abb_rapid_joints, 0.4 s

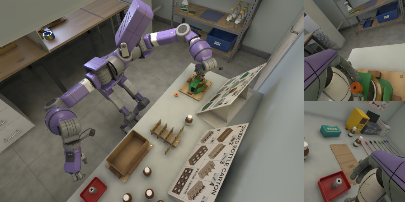R joints 138 95 -74 93 61 -93 45, 419 -620 176, 0 0 -100, 57 -82 0, 40, tips 15 20 125, 23 74 125, 6 74 125, -10 40 66. L joints 152 30 -123 73 108 -115 165, 550 277 95, 0 0 -100, 67 -74 0, 24, tips 15 -27 125, 24 -65 126, 6 -66 125, -10 -40 66. Torso joints 260. Base. Camera 794 -569 935, -38 46 -81, 80 60 -3
T_ROB_R: MoveAbsJ [138.5,95.0,-73.9,93.5,61.4,-93.5,45.1], vmax, fine, tool0;
T_ROB_R: g_MoveTo 39.7;
T_ROB_R: Set_thumb [14.9,19.5,124.6];
T_ROB_R: Set_index [23.4,74.2,125.0];
T_ROB_R: Set_middle [6.3,74.2,124.9];
T_ROB_R: Set_ring [-10.1,40.4,66.1];
T_ROB_L: MoveAbsJ [151.6,30.0,-122.8,72.9,107.6,-114.7,164.7], vmax, fine, tool0;
T_ROB_L: g_MoveTo 24.1;
T_ROB_L: Set_thumb [15.2,-26.7,124.5];
T_ROB_L: Set_index [23.5,-65.1,125.8];
T_ROB_L: Set_middle [6.1,-66.4,125.4];
T_ROB_L: Set_ring [-9.7,-40.0,65.9];
Set_torso [259.6];
Set_base [0.0,0.0,0.0];

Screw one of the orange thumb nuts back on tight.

T_ROB_R: MoveAbsJ [138.5,95.0,-73.8,93.5,61.4,-93.6,45.1], vmax, fine, tool0;
T_ROB_R: Set_thumb [15.0,19.5,124.7];
T_ROB_R: Set_index [23.4,74.3,125.0];
T_ROB_R: Set_middle [6.3,73.4,124.8];
T_ROB_R: Set_ring [-10.1,40.4,66.2];
T_ROB_L: MoveAbsJ [154.2,33.5,-122.1,84.5,98.1,-110.6,152.0], vmax, fine, tool0;
T_ROB_L: g_MoveTo 4.2;
T_ROB_L: Set_thumb [17.3,-48.3,117.8];
T_ROB_L: Set_index [22.6,-53.7,122.0];
T_ROB_L: Set_middle [6.1,-56.1,121.7];
T_ROB_L: Set_ring [-9.7,-39.9,62.9];
